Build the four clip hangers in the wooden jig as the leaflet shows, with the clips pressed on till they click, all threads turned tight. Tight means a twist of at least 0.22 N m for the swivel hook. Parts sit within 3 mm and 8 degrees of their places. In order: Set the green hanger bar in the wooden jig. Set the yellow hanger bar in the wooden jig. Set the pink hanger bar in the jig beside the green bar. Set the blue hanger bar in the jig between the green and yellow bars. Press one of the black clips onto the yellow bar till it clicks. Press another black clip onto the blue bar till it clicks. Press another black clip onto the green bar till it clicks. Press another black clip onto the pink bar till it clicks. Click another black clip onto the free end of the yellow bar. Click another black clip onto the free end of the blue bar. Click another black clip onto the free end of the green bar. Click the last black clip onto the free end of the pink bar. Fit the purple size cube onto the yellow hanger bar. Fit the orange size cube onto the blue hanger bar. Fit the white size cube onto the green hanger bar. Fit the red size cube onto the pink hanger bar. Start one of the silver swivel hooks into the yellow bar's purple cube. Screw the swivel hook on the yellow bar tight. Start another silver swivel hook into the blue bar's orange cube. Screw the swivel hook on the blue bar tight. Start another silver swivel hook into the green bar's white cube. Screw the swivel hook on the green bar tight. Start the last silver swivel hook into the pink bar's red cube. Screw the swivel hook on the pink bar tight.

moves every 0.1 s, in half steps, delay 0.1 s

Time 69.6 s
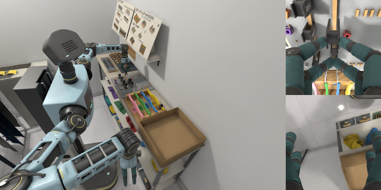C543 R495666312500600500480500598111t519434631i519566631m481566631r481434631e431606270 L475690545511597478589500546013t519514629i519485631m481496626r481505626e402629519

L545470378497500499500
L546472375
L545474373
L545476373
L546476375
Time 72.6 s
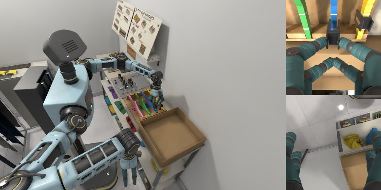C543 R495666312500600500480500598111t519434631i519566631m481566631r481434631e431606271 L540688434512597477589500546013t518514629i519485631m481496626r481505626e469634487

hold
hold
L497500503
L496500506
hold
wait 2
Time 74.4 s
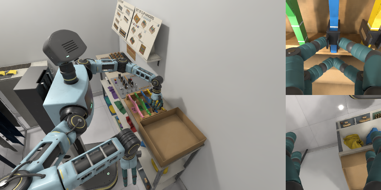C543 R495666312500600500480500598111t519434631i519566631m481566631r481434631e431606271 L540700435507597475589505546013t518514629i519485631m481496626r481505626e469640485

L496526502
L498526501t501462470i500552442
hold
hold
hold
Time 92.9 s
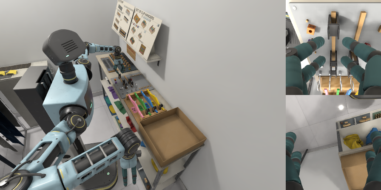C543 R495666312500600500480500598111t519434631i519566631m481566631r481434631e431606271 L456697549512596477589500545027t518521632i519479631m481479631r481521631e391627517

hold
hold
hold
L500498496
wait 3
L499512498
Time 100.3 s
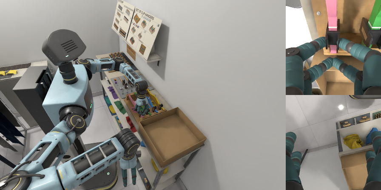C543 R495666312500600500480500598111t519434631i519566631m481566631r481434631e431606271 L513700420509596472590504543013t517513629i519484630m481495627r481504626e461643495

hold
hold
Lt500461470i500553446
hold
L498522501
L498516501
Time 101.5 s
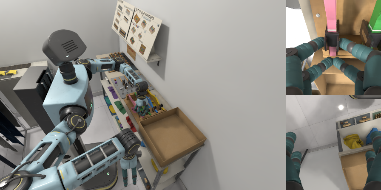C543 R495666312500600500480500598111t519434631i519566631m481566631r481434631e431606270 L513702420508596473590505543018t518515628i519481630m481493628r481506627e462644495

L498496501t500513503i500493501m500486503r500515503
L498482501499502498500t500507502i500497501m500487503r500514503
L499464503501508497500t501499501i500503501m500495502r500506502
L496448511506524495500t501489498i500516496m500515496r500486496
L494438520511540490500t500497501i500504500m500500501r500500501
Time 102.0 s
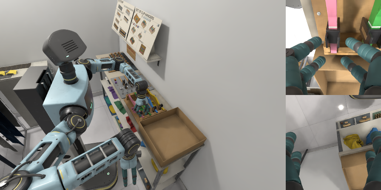C543 R495666312500600500480500598111t519434631i519566631m481566631r481434631e431606271 L513698420508596473592504540032t518524631i519476631m481478631r481522630e461641495

L491438537513554490500t500487496i500520493m500519493r500481493
L486446555515562489500t500502501i500495502m500492502r500507502
L482462575517568490500r500507502
L479474592517574490500
L475488607519584489500
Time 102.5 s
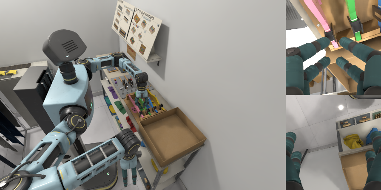C543 R495666312500600500480500598111t519434631i519566631m481566631r481434631e431606271 L511687429506598479600494502019t519519630i519484630m481484630r481515629e459636500

L473498618520592491500
L472508625521598493500m500499500
L471512628521600497500
L469514629522600499500
L469514627520600500500
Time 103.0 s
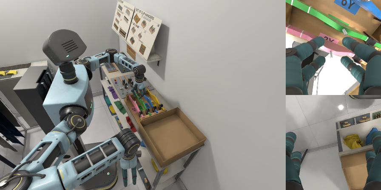C543 R495666312500600500480500598111t519434631i519566631m481566631r481434631e431606271 L505686455502600491576492436026t519521631i519479631m481478631r481521631e446633510

L467514628517600503500
L467514628517602508500
L467514628517602512500
L468514625515602513500
L468512625512600516500
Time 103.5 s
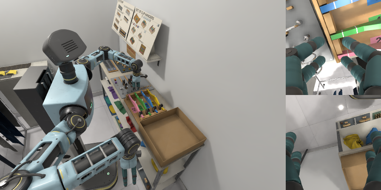C543 R495666312500600500480500598111t519434631i519566631m481566631r481434631e431606271 L497690487497600506500506400026t519521631i519479631m481478631r481521631e428632517

L468512625511600519500
L468512625510598522500
L468514621510596522500
L472516606507584521500
L475518584507570519500
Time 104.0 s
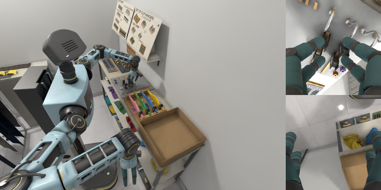C543 R495666312500600500480500598111t519434631i519566631m481566631r481434631e431606271 L489693515491598518430506429026t519521631i519479631m481478631r481521631e419632519

L485522553505550515500
L493526528502532510500
L497520508
L498510501501506502500
hold
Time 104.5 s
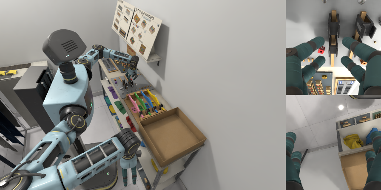C543 R495666312500600500480500598111t519434631i519566631m481566631r481434631e431606271 L487697525488597522412500453026t519521631i519479631m481478631r481521631e418632519

hold
L497512499
L499524498e504500500
L499530498500502500500e506500499
L499526498t500496500i500505500m500505500r500495500e506500499
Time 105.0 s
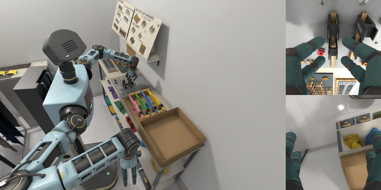C543 R495666312500600500480500598111t519434631i519566631m481566631r481434631e431606271 L487700524488597523411500454026t519521631i519479631m481478631r481521631e419633519

L497520499
L497512499t500496500i500505500
Lt500496500i500505500m500505500r500495500
Lt500492497i500513495m500512495r500488495
Lt500475487i500538477m500536478r500464478
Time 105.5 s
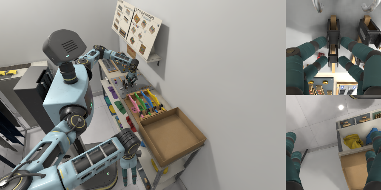C543 R495666312500600500480500598111t519434631i519566631m481566631r481434631e431606271 L487704524488597523411500454019t519517631i519483632m481483631r481516631e419633519

Lt500463473i500550452m500547455r500453455
L498500501t500464473i500550450m500539460r500461460
Lt500465475i500551451m500538462r500462462
Li500551450
L497496499t500465475i500552447m500539460r500461459
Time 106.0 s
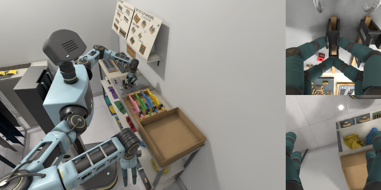C543 R495666312500600500480500598111t519434631i519566631m481566631r481434631e431606271 L487704525488597523411500454013t519513629i519484631m481495626r481504626e419633519

L497482499
L498462496t499464474i500552444m500540457r500460457
L499436494t499463472i500553441m500541455r500460454
L503416488
L507408477
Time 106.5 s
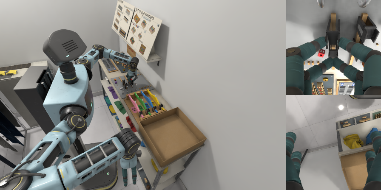C543 R495666312500600500480500598111t519434631i519566631m481566631r481434631e431606271 L487696524488597523411500455013t518513629i519484631m481495626r481504626e418631519

L513414461
L520432444
L528450427
L534472416
L539488409
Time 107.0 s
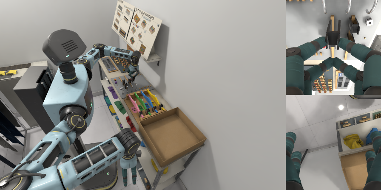C543 R495666312500600500480500598111t519434631i519566631m481566631r481434631e431606271 L491681515488597523411500455013t518513629i519484631m481495626r481504626e422629519

L546500410i500553440e574496479
L557504418e580496472
L569504435e583496466
L582502449e585500456
L599504465e590502447
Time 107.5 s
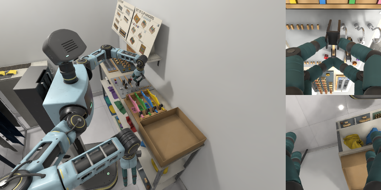C543 R495666312500600500480500598111t519434631i519566631m481566631r481434631e431606271 L503680496487596523411499454013t518513629i519484631m481495626r481504626e439629513

L606508477501500497500e590502438
L600518487e581504436
L583528493
L552536498
L524536500
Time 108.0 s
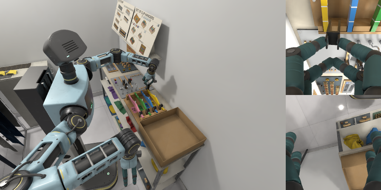C543 R495666312500600500480500598111t519434631i519566631m481566631r481434631e431606271 L525683491487596523411499454013t518513629i519484631m481495626r481504626e459629500

L506526504
Lt501463473i500553439m500541454
hold
hold
hold
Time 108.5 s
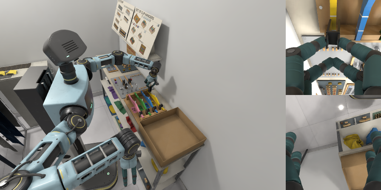C543 R495666312500600500480500598111t519434631i519566631m481566631r481434631e431606271 L528688491488596524411500454013t519513629i519484631m481495626r481504626e461631498

hold
hold
L496498502
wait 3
L496502500504504494500
L493508499508506490500
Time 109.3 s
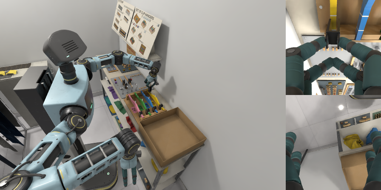C543 R495666312500600500480500598111t519434631i519566631m481566631r481434631e431606271 L528688491488596524411501454013t519513629i519484631m481495626r481504626e460631498

L493516499508506490500
L496524500t499463474i500552438
L498532501
L498538501
L498540501
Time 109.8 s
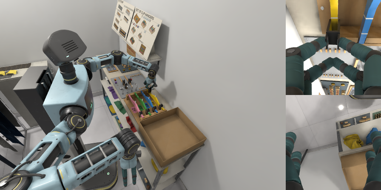C543 R495666312500600500480500598111t519434631i519566631m481566631r481434631e431606271 L528692491494596528410507457013t518513629i519484631m481495626r481504626e459633500

L498538501
L497536499
L497536499
L498532501
L496536502
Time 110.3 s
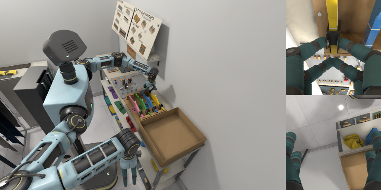C543 R495666312500600500480500598111t519434631i519566631m481566631r481434631e431606271 L528700491495596528410508457013t518513629i519484631m481495626r481504626e459636499

L497534503501500502500t501463471i500553443
hold
hold
Lt501466475
hold
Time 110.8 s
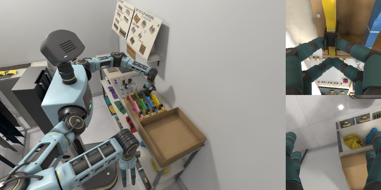C543 R494666312500600500480500598111t519434631i519566631m481566631r481434631e431606271 L527701490496596528410509457013t518510626i519481630m481495626r481504626e459637499

L502528504
L502526504
L502520504
L502512504t501474484i500550461m500535468r500465468
L502506504t500491496i500521492m500514492r500486492
L501500502t500501500i500499500m500499500r500501500
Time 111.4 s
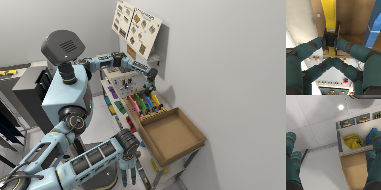C543 R495666312500600500480500598111t519434631i519566631m481566631r481434631e431606270 L528701491495596528410508457013t518510626i519480630m481495626r481504626e459636499

L501498502t500502500i500497500m500497500r500503500
Lt500504500i500495500m500496500r500504500
Lt501510503i500493500m500487502r500513502
L496496502t501514504i500495500m500486503r500515503
L496484502t501513504i500499500m500487503r500514503
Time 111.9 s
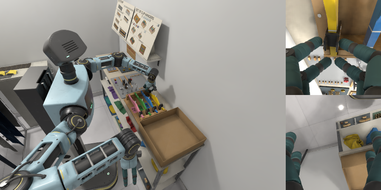C543 R495666312500600500480500598111t519434631i519566631m481566631r481434631e431606270 L528701491494596528410507457028t518518627i519474631m481487628r481513628e459636499

L494468501t500502503i500504501m500494503r500506503
L479458503
L459456506i500504500
L431466512498498501500t500496499i500507498m500506499r500494499
L408476516t500498500i500502500m500501500r500499500
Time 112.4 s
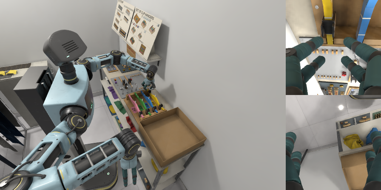C543 R495666312500600500480500598111t519434631i519566631m481566631r481434631e431606271 L524694491494596528410507457030t518523631i519477631m481478631r481522631e456633502

L399486525r500501500
L402492532499498503500
L411496546497498503500m500498500
L418498560
L425498581497498503500m500499500
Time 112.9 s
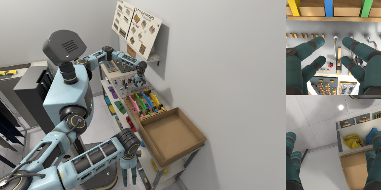C543 R495666312500600500480500598111t519434631i519566631m481566631r481434631e431606271 L503691498494596527410507456026t518521631i519479631m481479631r481521631e439632514

L432498596498498505500
L438496608498498505500
L442496613498498505500
L445498614497498503500
L447502609497498503500
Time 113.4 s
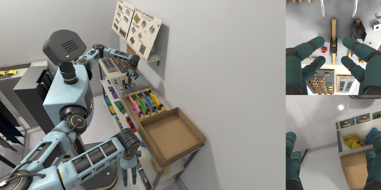C543 R495666312500600500480500598111t519434631i519566631m481566631r481434631e431606271 L487690523491597524411503455026t518521631i519479631m481478631r481521631e417631519

L453514594
L463526572499498503500
L478534543
L490534520
L495522504501500502500
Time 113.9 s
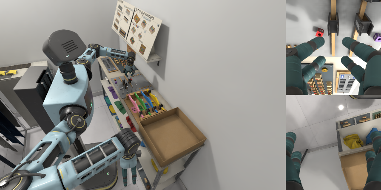C543 R495666312500600500480500598111t519434631i519566631m481566631r481434631e431606271 L480695537489597523411500454026t518521631i519479631m481478631r481521631e411631520

hold
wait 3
L500500500
L499500498
hold
hold
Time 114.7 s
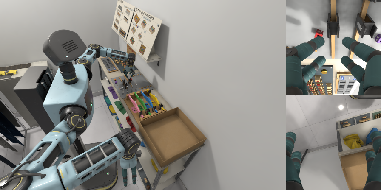C543 R495666312500600500480500598111t519434631i519566631m481566631r481434631e431606271 L480698538488597523411500454026t518521631i519479631m481478631r481521631e411631520

hold
L499512498
L501524497
L501530497
L499528498t500495500i500506500m500504500r500495500
L497520499
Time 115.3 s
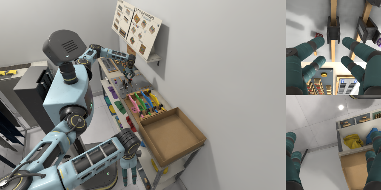C543 R495666312500600500480500598111t519434631i519566631m481566631r481434631e431606271 L480702537488597523411500454025t518520631i519479631m481479631r481521631e412632520

L497512499t500494500i500506500m500504500r500495500
Lt500498500i500502500m500504500r500495500
Lt500500499i500501499m500504500
Lt500490496i500515494m500512496r500488495
Lt500474487i500538477m500533480r500467479
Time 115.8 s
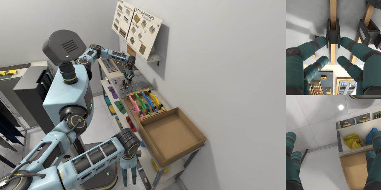C543 R495666312500600500480500598111t519434631i519566631m481566631r481434631e431606271 L480704537488597523411500454019t518517631i519482631m481485631r481514631e412632520

Lt500464476i500550458m500545461r500456460
Lt500465476i500549457m500537466r500464466
Lt500467479i500548460m500534471r500467471
L499496498t501469481i500547462m500533472r500468473
L499482498
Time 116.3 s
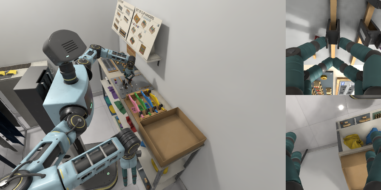C543 R495666312500600500480500598111t519434631i519566631m481566631r481434631e431606271 L480704537488597523411500454013t518514630i519484631m481495627r481504626e412632520

L498464496t500465476i500551452m500537464r500464465
L502442490t500461471i500553443m500540456r500461457
L508428479500502500500t499461469i500553441m500541454r500460455
L516424459
L521432442t500461470
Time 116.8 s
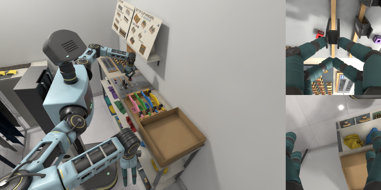C543 R495666312500600500480500598111t519434631i519566631m481566631r481434631e431606271 L481692534489597523411500455013t518513629i519484631m481495627r481503626e412631520

L529444425e535488499
L536456411e547490498
L541468397e561492494
L545476389e570496489
L549480382e581496484
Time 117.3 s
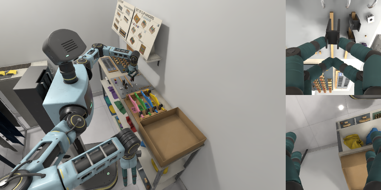C543 R495666312500600500480500598111t519434631i519566631m481566631r481434631e431606271 L489682516488597523411500455013t518513629i519484631m481495627r481503626e419629519

L553480383e587496473
L560482388t500462471i500553440e595496467
L570482399e598496459
L572490418e589496454
L571502438e579496452
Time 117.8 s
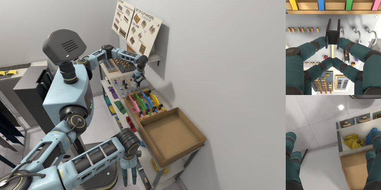C543 R495666312500600500480500598111t519434631i519566631m481566631r481434631e431606271 L504678492488596523411500454013t518513629i519484631m481495627r481503626e439628513

L556526459e559504461
L539546475e537514472
L521552488e521522484
L507548497e506518495
L500530500e500510500
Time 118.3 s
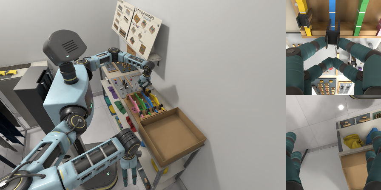C543 R495666312500600500480500598111t519434631i519566631m481566631r481434631e431606271 L514687484488596523411499454013t518513629i519484631m481495627r481503626e453630505

Re504502498 Le501506502
hold
hold
hold
Lt501462472i500553439
